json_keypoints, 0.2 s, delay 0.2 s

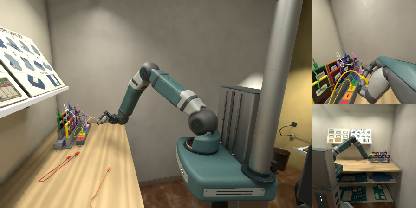R 632 -448 153, 86 -6 -50, 7 -97 23, 1, tips 19 36 106, 19 58 108, 6 45 63. Base. Camera 274 574 501, -4 -98 -20, -100 4 3
{"arm": {"points": [528.6, -440.6, 213.2, 631.6, -437.9, 150.8, 633.0, -458.1, 155.6], "thumb": [18.6, 35.6, 106.2], "index": [18.8, 58.4, 107.5], "middle": [6.5, 44.5, 63.0]}, "base": [0.0, 0.0, 0.000]}

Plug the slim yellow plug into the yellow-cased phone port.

{"arm": {"points": [548.3, -411.3, 205.9, 667.3, -401.7, 190.0, 667.5, -421.6, 192.0], "thumb": [19.4, 44.5, 101.2], "index": [20.3, 49.4, 102.5], "middle": [6.5, 44.5, 62.9]}, "base": [-0.1, 0.0, 0.000]}
